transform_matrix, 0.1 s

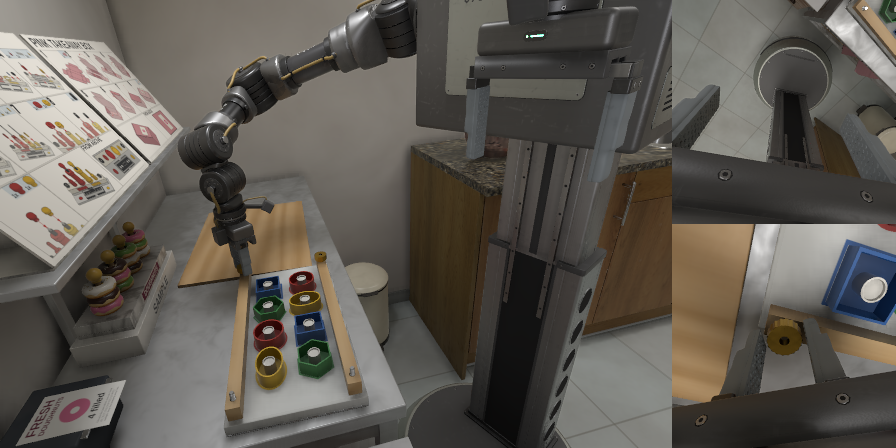R 447 -420 68, 0 0 -100, -2 100 0, 36. L 321 138 396, 0 0 -100, 0 -100 0, 110. Base. Camera 681 302 506, -52 -73 -44, -79 61 -8
right matrix: -1.000 -0.016 0.000 0.447 -0.016 1.000 -0.001 -0.420 0.000 -0.001 -1.000 0.068; gripper: 0.036
left matrix: 1.000 0.001 -0.001 0.321 0.001 -1.000 0.001 0.138 -0.001 -0.001 -1.000 0.396; gripper: 0.110
base: 0.000 0.000 0.000

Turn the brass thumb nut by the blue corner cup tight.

right matrix: -0.844 -0.536 0.001 0.447 -0.536 0.844 -0.001 -0.419 -0.001 -0.001 -1.000 0.068
